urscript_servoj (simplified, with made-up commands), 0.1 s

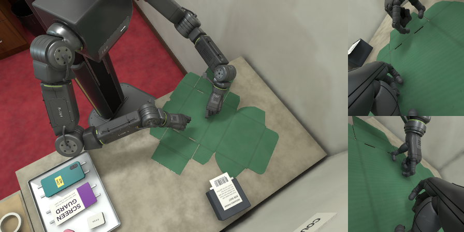R joints 19 39 -41 117 32 -57 14, 465 -99 28, 12 8 -99, 79 60 14, 31, tips 12 9 91, 13 69 91, 6 36 62, -9 33 55, -18 33 50. L joints 45 18 -49 71 70 -68 -50, 548 38 1, 0 0 -100, -17 99 0, 32, tips 13 -9 91, 13 -70 91, 5 -37 63, -8 -34 55, -18 -33 50. Torso joints 722. Base. Camera 597 -437 950, -17 36 -92, 88 48 3
right: servoj([0.3316, 0.6808, -0.7240, 2.0427, 0.5582, -1.0024, 0.2454])
right: rq_move(157)
right: set_thumb([0.012, 0.009, 0.091])
right: set_index([0.013, 0.069, 0.091])
right: set_middle([0.006, 0.036, 0.062])
right: set_ring([-0.009, 0.033, 0.055])
right: set_little([-0.018, 0.033, 0.050])
left: servoj([0.7777, 0.3200, -0.8504, 1.2387, 1.2198, -1.1857, -0.8721])
left: rq_move(155)
left: set_thumb([0.013, -0.009, 0.091])
left: set_index([0.013, -0.070, 0.091])
left: set_middle([0.005, -0.037, 0.063])
left: set_ring([-0.008, -0.034, 0.055])
left: set_little([-0.018, -0.033, 0.050])
set_torso([0.722])
set_base([0.000, 0.000, 0.0000])

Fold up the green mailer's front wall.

right: servoj([0.2534, 0.6505, -0.7455, 2.1334, 0.4297, -1.0539, 0.3291])
right: set_middle([0.005, 0.037, 0.063])
right: set_ring([-0.009, 0.033, 0.056])
left: servoj([0.7715, 0.3149, -0.8492, 1.2208, 1.2253, -1.1750, -0.8890])
left: rq_move(154)
left: set_index([0.012, -0.070, 0.091])
set_base([0.000, 0.000, -0.0002])
